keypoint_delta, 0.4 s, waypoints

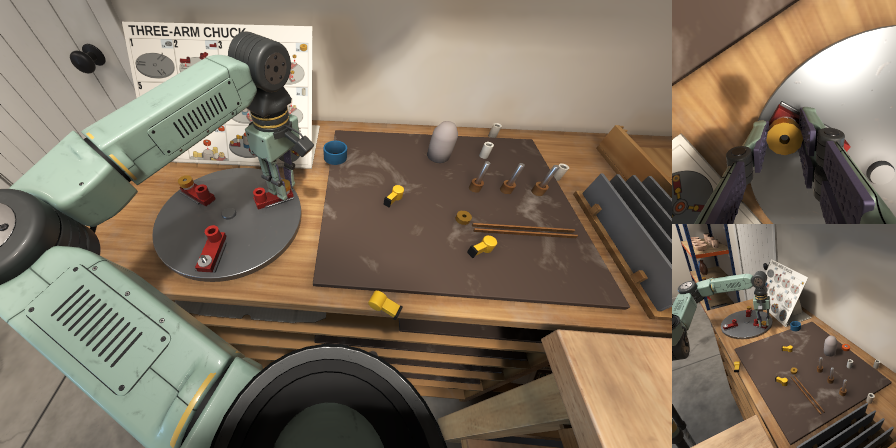R -113 428 459, 0 100 0, -58 0 -82, 27. Camera 1337, 0 78 63, 100 0 0

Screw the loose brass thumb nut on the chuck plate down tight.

R500499500510501466489501538
